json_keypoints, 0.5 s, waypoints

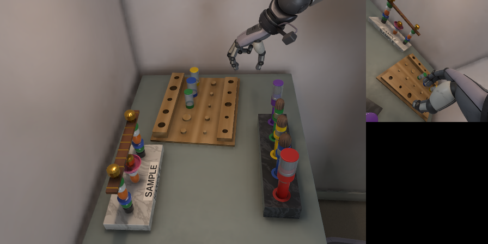R 491 -238 204, -1 -1 -100, 100 -6 -1, 44, tips 12 11 104, 20 67 105, 5 68 105, -8 34 55. Base. Camera 475 486 687, 21 -70 -68, -98 -19 -10
{"arm": {"points": [491.2, -236.9, 324.3, 458.7, -235.8, 204.5, 522.4, -239.8, 204.1], "thumb": [12.4, 10.9, 104.4], "index": [20.4, 66.8, 104.8], "middle": [5.3, 67.9, 104.8], "ring": [-8.2, 33.6, 55.5]}, "base": [0.0, 0.0, 0.000]}

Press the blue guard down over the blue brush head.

{"arm": {"points": [662.8, -339.7, 230.0, 631.4, -334.0, 110.0, 694.3, -346.5, 110.1], "thumb": [12.5, 10.7, 104.9], "index": [20.4, 67.0, 104.9], "middle": [5.3, 67.9, 104.7], "ring": [-8.2, 33.6, 55.6]}, "base": [0.3, 0.0, 0.000]}
